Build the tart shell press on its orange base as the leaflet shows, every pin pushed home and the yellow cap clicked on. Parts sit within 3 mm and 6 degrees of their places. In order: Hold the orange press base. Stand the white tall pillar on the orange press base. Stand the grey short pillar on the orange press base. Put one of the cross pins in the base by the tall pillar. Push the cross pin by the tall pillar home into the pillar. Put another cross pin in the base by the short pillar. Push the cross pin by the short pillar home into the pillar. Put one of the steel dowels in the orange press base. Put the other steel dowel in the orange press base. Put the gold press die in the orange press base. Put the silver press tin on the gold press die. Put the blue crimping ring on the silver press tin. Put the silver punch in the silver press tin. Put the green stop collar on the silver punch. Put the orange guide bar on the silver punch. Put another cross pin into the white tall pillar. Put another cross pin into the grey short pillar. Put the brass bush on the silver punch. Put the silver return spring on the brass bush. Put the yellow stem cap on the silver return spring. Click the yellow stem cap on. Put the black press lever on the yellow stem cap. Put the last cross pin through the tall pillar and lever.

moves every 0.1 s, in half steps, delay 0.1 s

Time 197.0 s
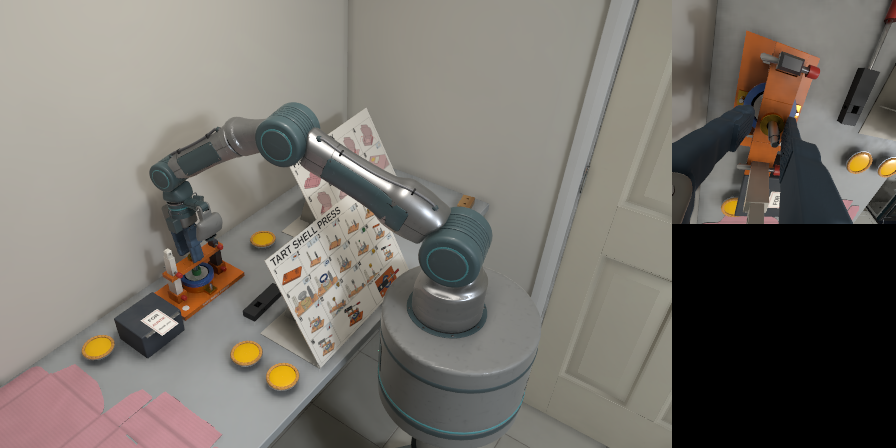C537 R412748545511599492580486441038e482641516

R498428504501500502497
R498402511
R505386514
R522382519
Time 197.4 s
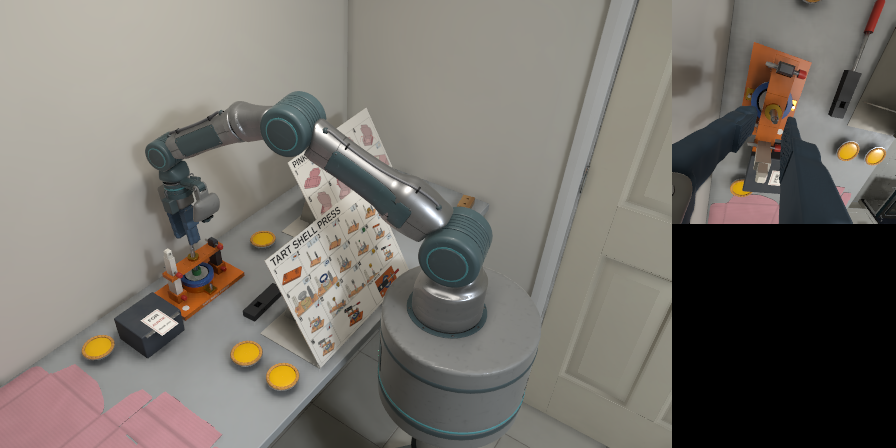C537 R412732547510599493580487441035e485634515

R540388527
R566408536
R588432542
R603462545
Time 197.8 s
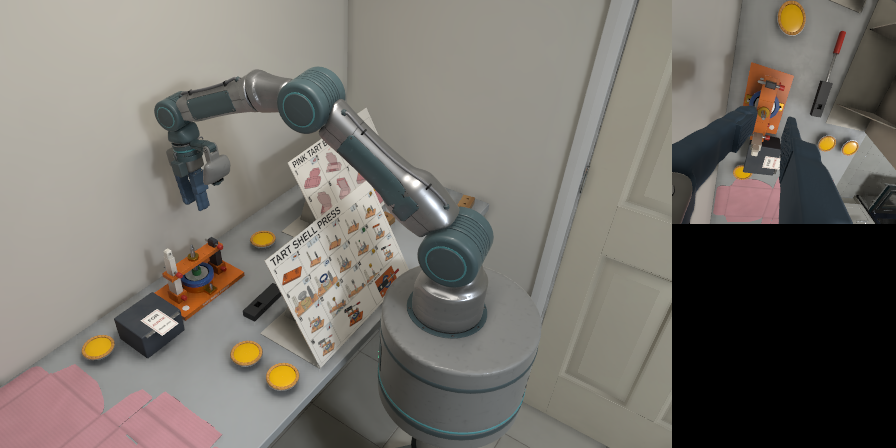C537 R422710554510599493580487441035e495621515

R611488545500502500500
R614510542500504500500
R614520539501504502500
R612528538501506502500
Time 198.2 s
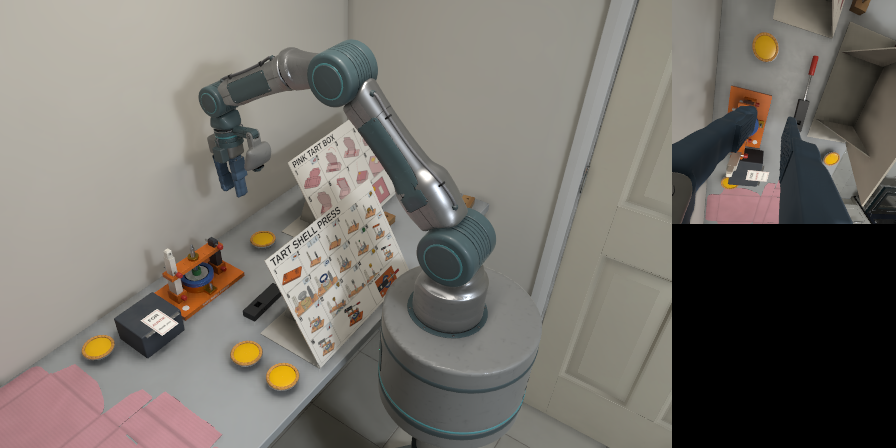C537 R446709564509599492579488440035e509609518

R611532538501506502500
R609534541501508502500
R610532539501510502500
R611528542501512502500
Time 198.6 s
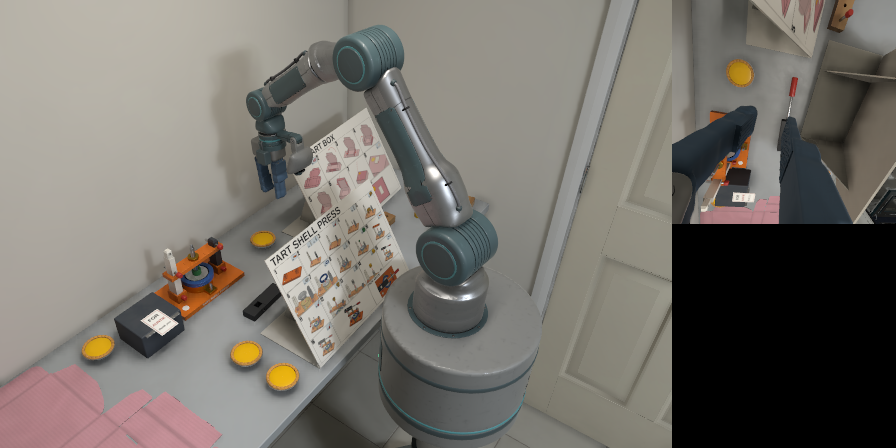C537 R470717573506600492576490435035e521603521

R611524544503514503500
R610518545503518503500
R610514546501524501500
R610510550501530501500
